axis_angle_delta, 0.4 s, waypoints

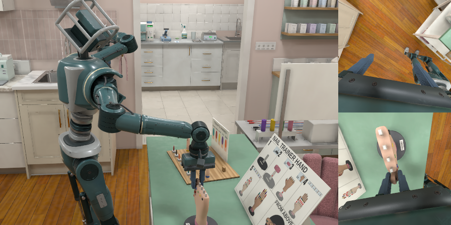R 225 -667 152, 1 1 -100, -96 28 -1, 19. L 293 496 375, 0 0 -100, 0 -100 0, 110. Base. Camera -385 -1530 801, 46 82 -33, 87 -49 1

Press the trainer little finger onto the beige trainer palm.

right position: 0.0 -0.1 -0.1; rotation: 0.87 -0.41 -0.27 0.1; gripper: 3.2
left position: 0.1 -0.1 0.1; rotation: 0.96 0.28 -0.06 0.1
base: 0.0 0.0 0.0
